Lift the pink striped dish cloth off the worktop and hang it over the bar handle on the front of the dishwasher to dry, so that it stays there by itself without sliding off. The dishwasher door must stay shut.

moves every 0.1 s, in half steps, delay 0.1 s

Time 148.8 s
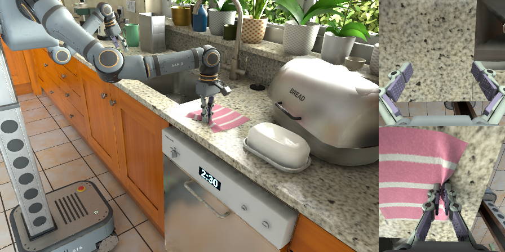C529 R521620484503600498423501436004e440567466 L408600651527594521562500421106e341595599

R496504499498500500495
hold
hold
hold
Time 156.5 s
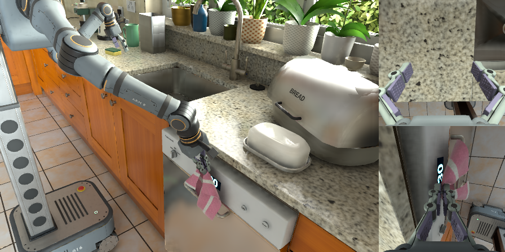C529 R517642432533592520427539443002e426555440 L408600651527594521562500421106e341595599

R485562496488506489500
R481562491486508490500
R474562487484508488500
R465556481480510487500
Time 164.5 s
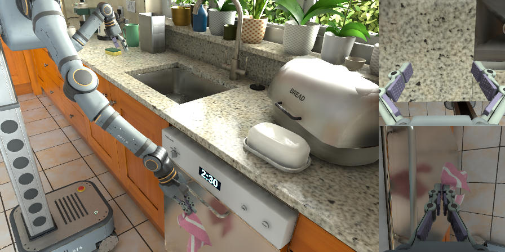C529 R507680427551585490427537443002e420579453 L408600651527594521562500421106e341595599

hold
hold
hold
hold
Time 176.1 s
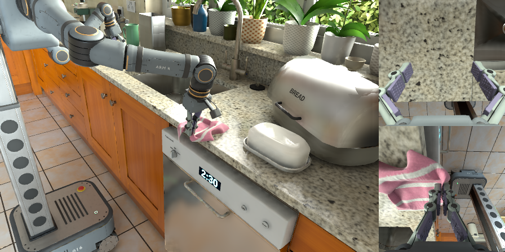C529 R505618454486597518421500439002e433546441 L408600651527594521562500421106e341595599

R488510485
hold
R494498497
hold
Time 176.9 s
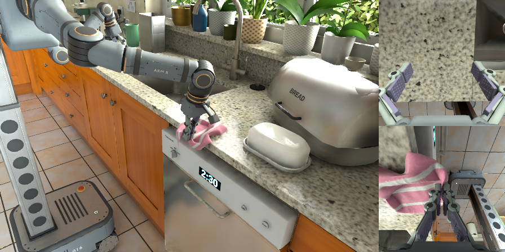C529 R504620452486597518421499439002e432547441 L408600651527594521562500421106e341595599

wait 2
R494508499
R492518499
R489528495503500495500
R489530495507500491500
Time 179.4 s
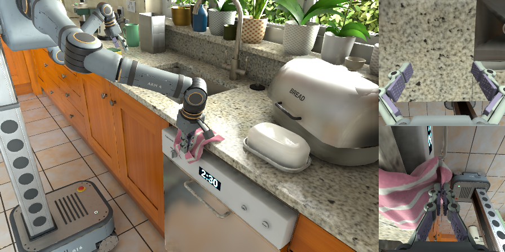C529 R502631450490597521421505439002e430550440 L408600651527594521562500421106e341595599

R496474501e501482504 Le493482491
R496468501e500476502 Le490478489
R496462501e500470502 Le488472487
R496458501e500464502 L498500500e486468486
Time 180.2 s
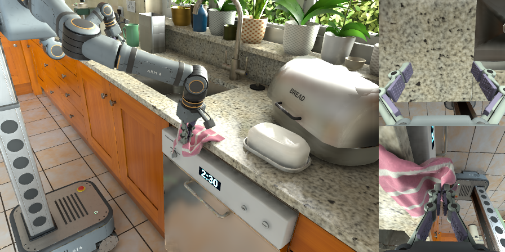C529 R502622451490597521421505439002e430541440 L408600651527594521562500421106e337587596

R496440501e500446502 Le484452484
R496438501e500446502 Le484452484
R496438501e500444500 Le486452486
R496440501e500446500 Le488452487
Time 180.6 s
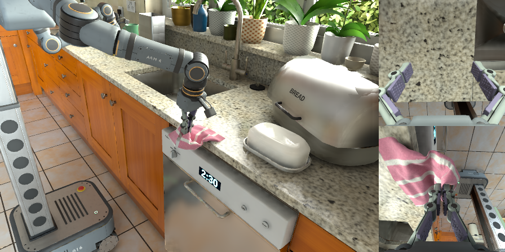C529 R502612451490597521421505439002e430532440 L408600651527594521562500421106e334579593

R494442501e500446500 Le488452487
R494444501e500450502 Le490450489
R496446501e501454504 Le490448489
R496450501e501458506 Le490450489
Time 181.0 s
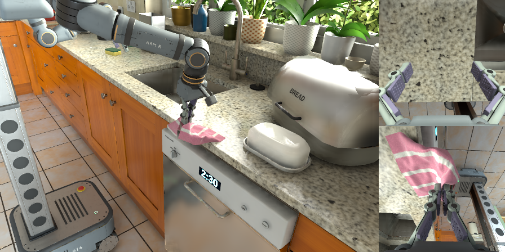C529 R502603451490597521421505439002e430522440 L408600651527594521562500421106e332572592

R496456501e501464506 L496496501e493456491
R494462499e501468504 Le495464495
R494468499e500474502 Le497472496
R496474501e500480502
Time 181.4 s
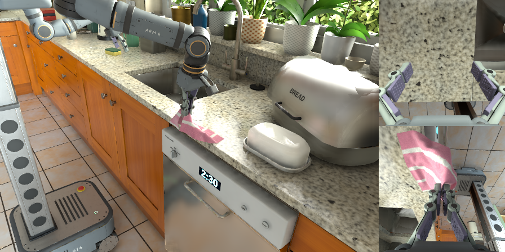C529 R502596451490597521421505439002e430515441 L408600651527594521562500421106e330564590

R496480501e500488502
hold
hold
hold
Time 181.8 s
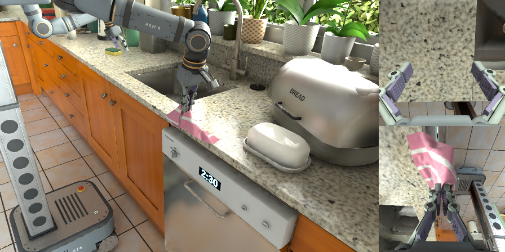C529 R502593451490597521421505439002e430512440 L408600651527594521562500421106e329562590

hold
hold
hold
hold
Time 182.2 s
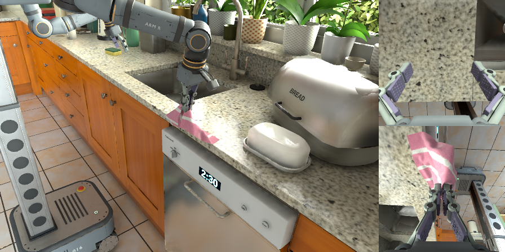C529 R502593451490597521421505439002e430512440 L408600651527594521562500421106e329561590

hold
hold
hold
hold
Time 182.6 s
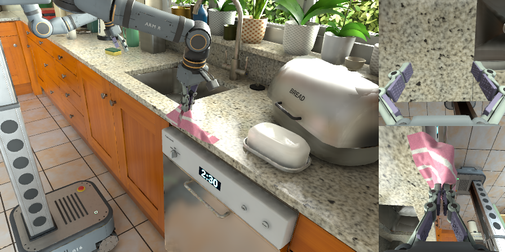C529 R502593451490597521421505439002e430512440 L408600651527594521562500421106e329561590

hold
R487490508489500506500
R480484515480500513500
R474478518472500520500 L498498500
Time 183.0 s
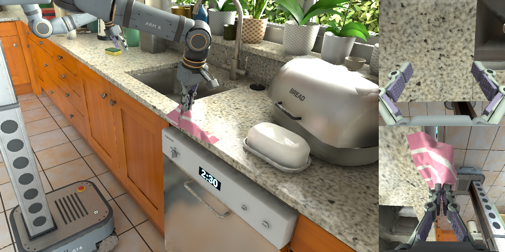C529 R501592451487598517421500439002e430512441 L408600651527594521562500421106e329561590

R474474516475500522500
R477472509480500517500
R478472503487500512500
R479472495491500509500
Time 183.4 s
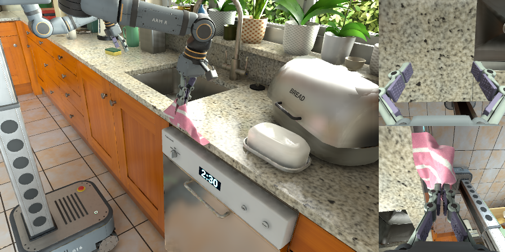C529 R498589453478597505422486439002e431515443 L408600651527594521562500421106e330561590

R481470491493500509500
R481470491
R483470492497500505500
R483472490
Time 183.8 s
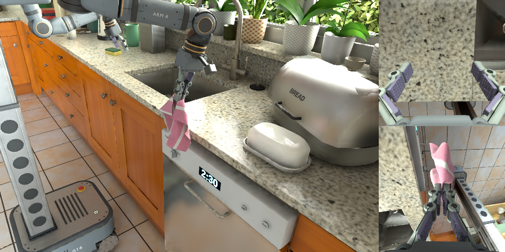C529 R496585452474597502422480440002e432513442 L408600651527594521562500421106e329561590

R486474488498500502500
R497480478496500499500
R508488469494498497500
R519496461493498495500
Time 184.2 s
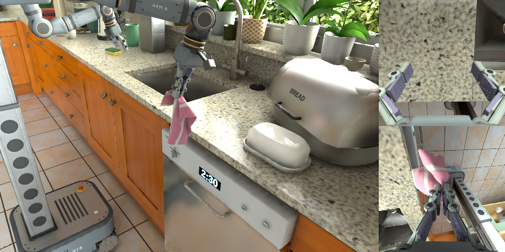C529 R495582450474596500423479440002e432506440 L408600651527594521562500421106e330561590

R523502459495498493500
R527504458496498488500
R524504456498498484500
R524504456500498484500
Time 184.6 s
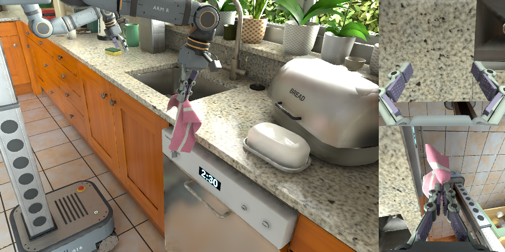C529 R500582442479598498422482440002e432509441 L409600651527594521562500421106e330561590

R524504456502498484500
R526504456506500481500
R526504456506500481500
R526504456502500482500
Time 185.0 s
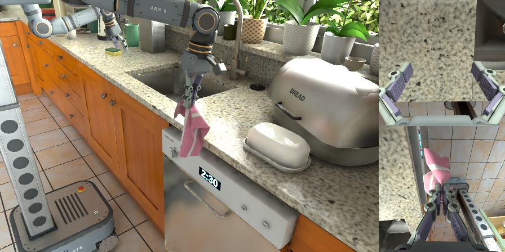C529 R505584435488599500421491439002e432508441 L408600651527594521562500421106e329561590

R526502456496498486500
R525502460495498491500
R520502469
R512502482
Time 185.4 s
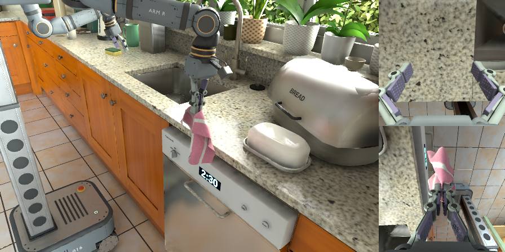C529 R510584428494600499421495439002e434512444 L408600651527594521562500421106e329561590

hold
hold
hold
hold
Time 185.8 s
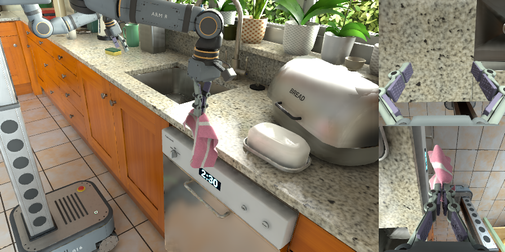C529 R511585427494600498421494438002e436513446 L408600651527594521562500421106e329561590

hold
hold
hold
hold
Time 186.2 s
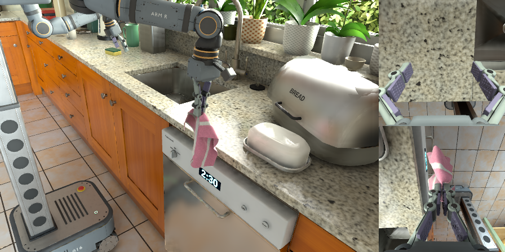C529 R511585427494600498421494438002e436513446 L408600651527594521562500421106e329561590

hold
hold
hold
hold
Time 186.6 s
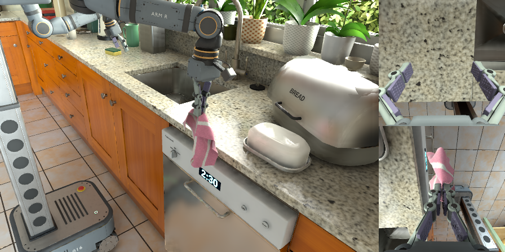C529 R511585427494600498421494438002e436513446 L408600651527594521562500421106e329561590

hold
hold
hold
hold
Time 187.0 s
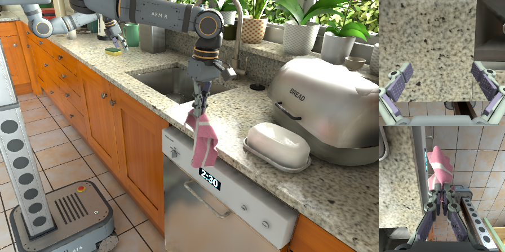C529 R511585427494600498421494439002e436513446 L408600651527594521562500421106e329561590

hold
hold
hold
hold
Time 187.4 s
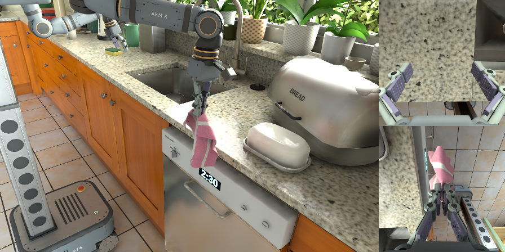C529 R511585427494600498421494438002e436513446 L408600651527594521562500421106e329561590

hold
hold
hold
hold
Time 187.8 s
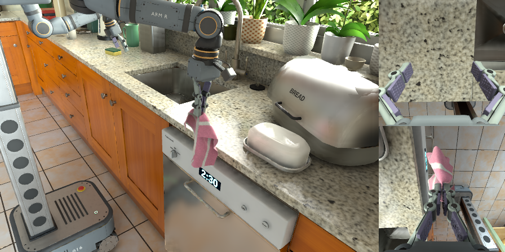C529 R511585427494600498421494439002e436513446 L408600651527594521562500421106e329561590

R489496506502490502500
R483496510505482503500
R478496515507474505500
R476498515509472505500
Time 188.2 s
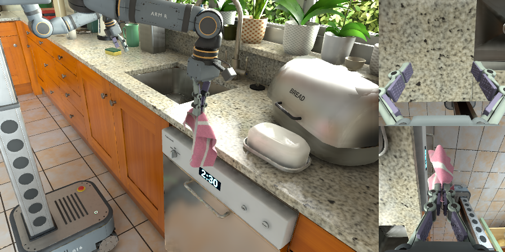C529 R510585428493600499425494434002e435513446 L408600651527594521562500421106e329561590

R476498517509470505500
R476496515507470505500
R476496515507470505500
R474496516507470507500
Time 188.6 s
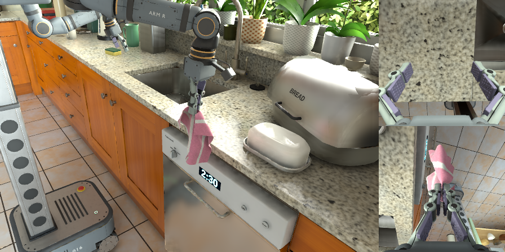C529 R507585430490600502437495422002e434511444 L408600651527594521562500421106e329561590

R474496516509470507500
R476496515509470505500
R481496511505478503500
hold
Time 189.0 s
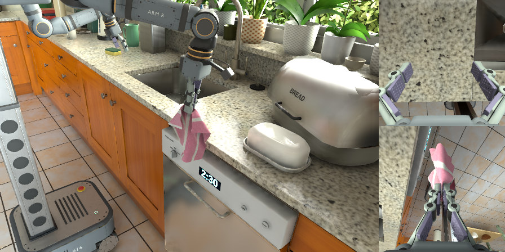C529 R504585433486599504453497412002e433509441 L408600651527594521562500421106e329561590

hold
hold
hold
hold
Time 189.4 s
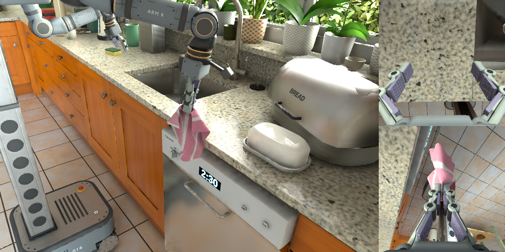C529 R503585433486599504454497411002e433509441 L408600651527594521562500421106e330561590

R494498501
R494502501
R494510501e503518504 L496496501e506512501
R494518501e503528504 Le506520503
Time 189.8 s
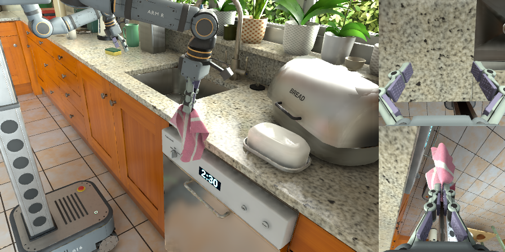C529 R503585433486599504454497411002e433510441 L408600651527594521562500421106e330561590

R494528501e502536502 Le509532505
R496534501e502542502 L498496500e511536505
R496540501e502548502 Le513542506
R496544501e502552502 Le515546508
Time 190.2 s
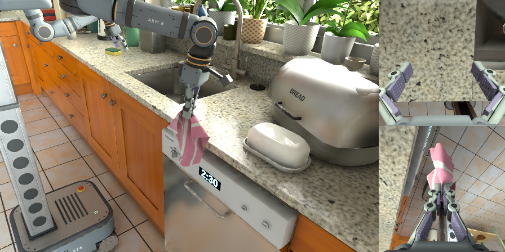C529 R503591433486599504454497411002e433516442 L408600651527594521562500421106e330567591

R494548501e500556502 Le517548510
R494550501e500558502 Le518548512
R494552501e501558504 Le518548512
R496550501e501558504 Le520548511
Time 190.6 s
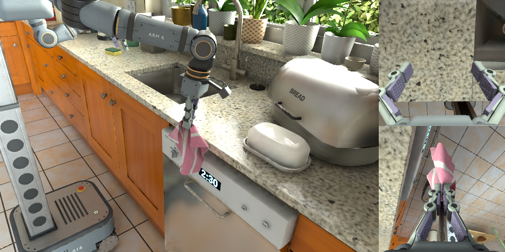C529 R503599433486599504454497411002e433522442 L408600651527594521562500421106e332573592

R496548501e502556502 Le520546513
R496544501e500552502 Le520542513
R494540501e500546502 L496500501e518538512
R494532501e500540502 Le517530510
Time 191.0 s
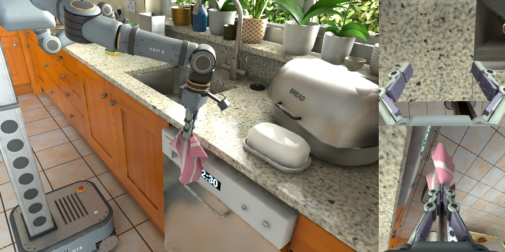C529 R503607433486599504454497411002e433531442 L408600651527594521562500421106e334581594

R494526501e500532502 L496502501e513524506
R494516501e500524502 Le511516505
R494508501
hold
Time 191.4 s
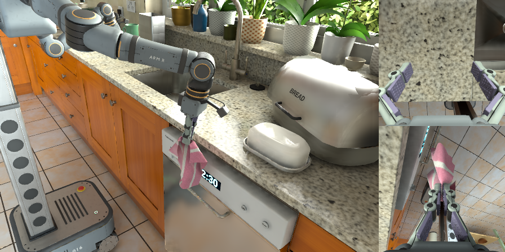C529 R503612433486599504454497411002e433537442 L408600651527594521562500421106e336586595

hold
hold
R496498501
R500498500502500498500
R512500502503500492500
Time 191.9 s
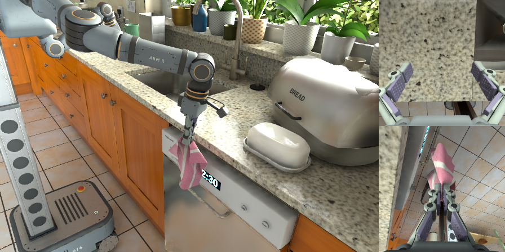C529 R503612433486599504454497411002e433537442 L408600651527594521562500421106e336586596

R525502503506500487500
R533504504506500483500
R537504503507500481500
R538502501505500479500
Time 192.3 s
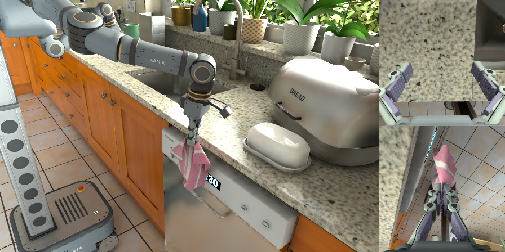C529 R508613433492599507454503411002e433538443 L408600651527594521562500421106e336586596

R538502501505500477500
R538502497505500477500
R538502495503500477500
R537502493503502477500
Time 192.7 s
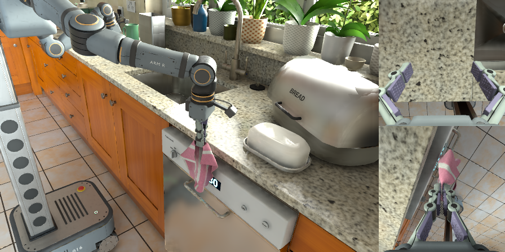C529 R514614433504599510455511411002e434539444 L408600651527594521562500421106e336586596

R537502493503502475500
R537502491503502475500
R531502492503502477500
R520500495
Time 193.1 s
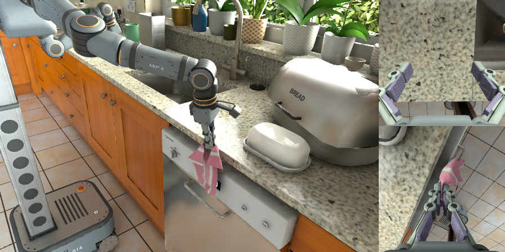C529 R522615432518598512456519412002e435541445 L408600651527594521562500421106e336586596

hold
R500496500
hold
hold
